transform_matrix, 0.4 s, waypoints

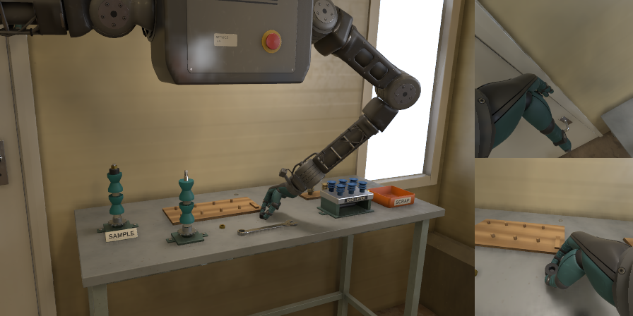R 258 -244 15, 9 49 -87, 98 -18 0, 14, tips 15 26 125, 15 66 126, 6 44 73, -10 40 65. L 456 444 598, 0 0 -100, -100 0 0, 96, tips 15 12 123, 21 -106 124, 4 -106 125, -13 -107 122. Base. Camera -863 361 509, 89 -40 -23, -41 -91 1
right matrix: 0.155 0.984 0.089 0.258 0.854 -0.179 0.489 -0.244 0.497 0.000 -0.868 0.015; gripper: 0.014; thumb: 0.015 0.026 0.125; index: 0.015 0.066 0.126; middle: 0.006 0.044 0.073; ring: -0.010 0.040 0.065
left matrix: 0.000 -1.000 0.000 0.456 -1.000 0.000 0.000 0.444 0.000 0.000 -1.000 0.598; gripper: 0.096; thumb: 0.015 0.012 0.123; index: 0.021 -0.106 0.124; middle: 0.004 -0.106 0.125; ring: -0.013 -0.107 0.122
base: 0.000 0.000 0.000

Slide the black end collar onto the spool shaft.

right matrix: 0.155 0.984 0.090 0.253 0.854 -0.179 0.489 -0.229 0.497 0.001 -0.868 0.048; gripper: 0.000; thumb: 0.017 0.043 0.120; index: 0.018 0.051 0.121; middle: 0.006 0.044 0.069; ring: -0.010 0.040 0.061
